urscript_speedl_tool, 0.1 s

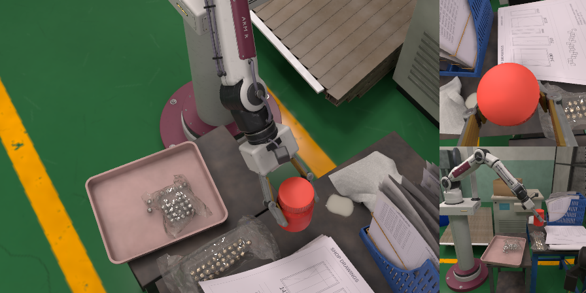R 101 1110 531, 38 79 -49, -79 0 -62, 74. Camera 1233, -5 85 52, 100 5 0

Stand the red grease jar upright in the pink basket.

speedl(in_tool([-0.073, 0.176, -0.116, -0.15, -0.03, 0.30]), a=5)
rq_move(141)
